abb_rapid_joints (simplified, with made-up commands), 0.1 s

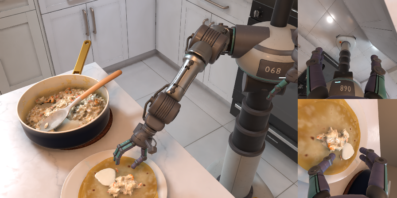R joints 121 7 -24 61 -12 -25 55, 505 -397 79, 48 -49 -73, 33 -68 66, 44, tips 0 -28 96, 8 27 96, -8 27 96. L joints 128 5 80 71 128 97 -26, 326 -5 198, 0 0 -100, 0 -100 0, 83, tips 0 50 96, 8 -49 97, -8 -49 97. Torso joints 310. Camera 1002 -244 719, -76 -14 -64, -18 98 0
T_ROB_R: MoveAbsJ [121.2,7.3,-23.8,60.8,-11.7,-24.5,55.3], v10, fine, tool0;
T_ROB_R: g_MoveTo 43.6;
T_ROB_R: Set_thumb [0.0,-27.8,95.7];
T_ROB_R: Set_index [7.6,26.9,96.3];
T_ROB_R: Set_middle [-7.6,27.3,96.4];
T_ROB_L: MoveAbsJ [128.3,5.5,79.5,70.7,127.9,97.1,-26.0], v10, fine, tool0;
T_ROB_L: g_MoveTo 83.2;
T_ROB_L: Set_thumb [0.0,50.0,96.0];
T_ROB_L: Set_index [7.6,-49.3,96.7];
T_ROB_L: Set_middle [-7.6,-49.3,96.7];
Set_torso [309.9];

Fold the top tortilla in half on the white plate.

T_ROB_R: MoveAbsJ [120.8,9.9,-19.4,53.6,-3.2,-38.8,50.4], v300, fine, tool0;
T_ROB_R: g_MoveTo 43.8;
T_ROB_R: Set_thumb [0.0,-27.1,95.7];
T_ROB_R: Set_index [7.6,26.7,96.3];
T_ROB_R: Set_middle [-7.6,27.5,96.4];
T_ROB_L: MoveAbsJ [128.3,5.5,79.5,70.6,127.9,97.2,-26.0], v10, fine, tool0;
